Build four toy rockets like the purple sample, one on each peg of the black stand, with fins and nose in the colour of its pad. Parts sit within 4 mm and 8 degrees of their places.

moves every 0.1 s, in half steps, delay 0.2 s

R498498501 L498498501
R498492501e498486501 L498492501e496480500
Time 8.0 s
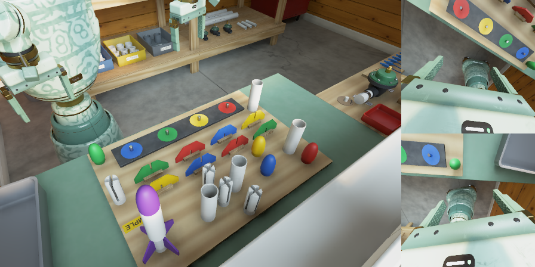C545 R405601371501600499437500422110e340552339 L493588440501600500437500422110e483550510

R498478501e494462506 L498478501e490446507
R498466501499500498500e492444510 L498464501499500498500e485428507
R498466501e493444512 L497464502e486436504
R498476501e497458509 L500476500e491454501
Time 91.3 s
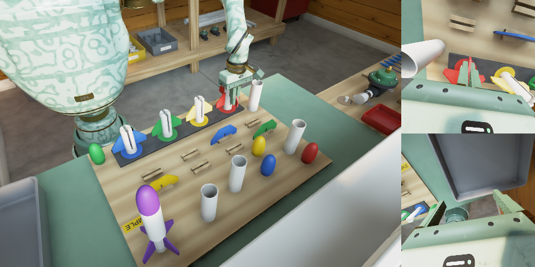C545 R383594311500600499410500457110e314539333 L533636423504600493416499446003e521555494

L498508501503500501500
L498516501
L499520498
L500518500
L498516501
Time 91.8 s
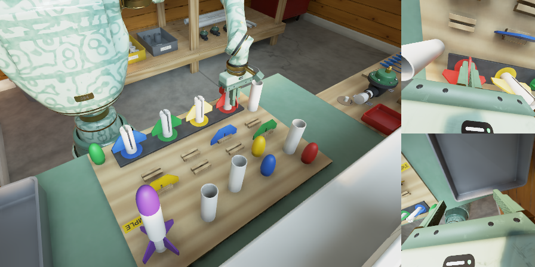C545 R383594311500600499410500457110e314539333 L533639423504600494416500446003e522555492

L498512501
hold
hold
hold
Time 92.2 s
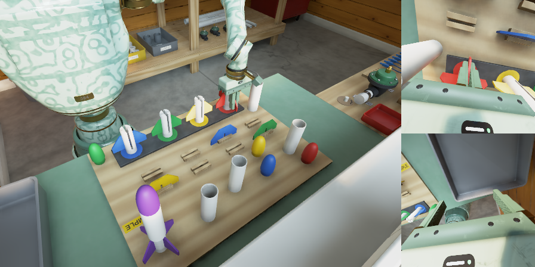C545 R383594311500600499410500457110e314539333 L533642423504600494416500445003e522556491

L501504502500500500518
hold
hold
hold
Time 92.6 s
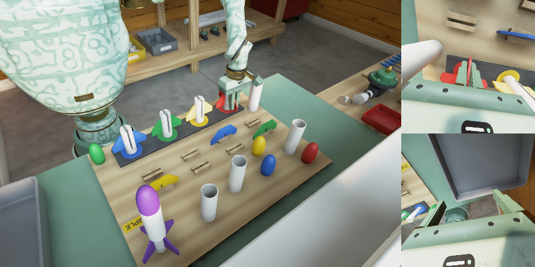C545 R383594311500600499410500457110e314539333 L533642423504600494416500446021e522556491

L498486501
L497464499
L499438498
L500416500
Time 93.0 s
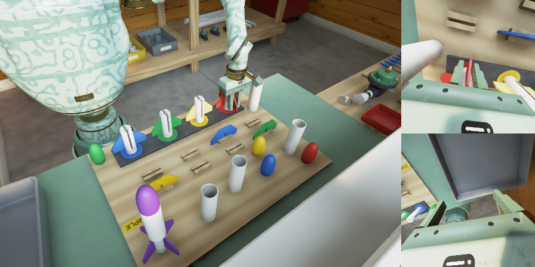C545 R383594311500600499410500457110e314539333 L533640423504600494416500446021e521555492

L504414500498502501500e488500522
L514426500501508502500e493502512
L529448500501520502500e502500499
L544470498501534502500e505498490
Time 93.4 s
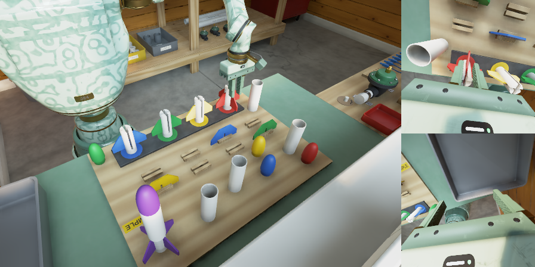C545 R383594311500600499410500457110e314539333 L534621423504600494415500448021e519555497

L556488495503548501500e513500475
L564500489503558501500
L562512481503564501500
L552522473502566499500
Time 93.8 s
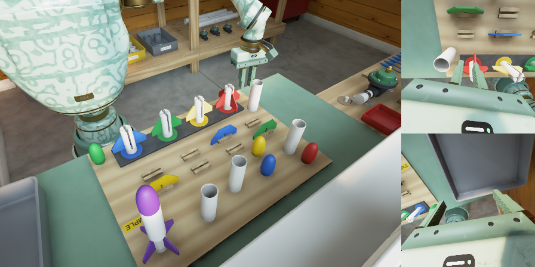C545 R383594312500600499410500457110e314539333 L544617422501600494403499474021e521555492

L540528467503566498500
L529530460503566498500
L518532450501566497500
L508534442501566497500e519500433
